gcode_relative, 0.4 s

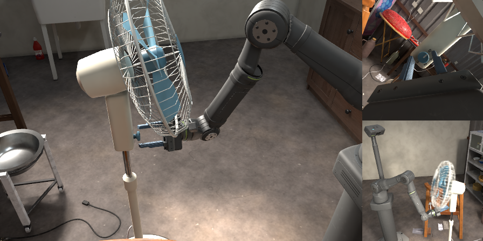R 241 666 863, -23 96 17, 50 -4 87, 46. Camera -542 677 1518, 78 -13 -61, -17 -99 -1

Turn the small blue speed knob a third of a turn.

G91 G1 X-0.1 Y8.7 Z1.8 A-0.3 B0.3 C-0.3 S3.7
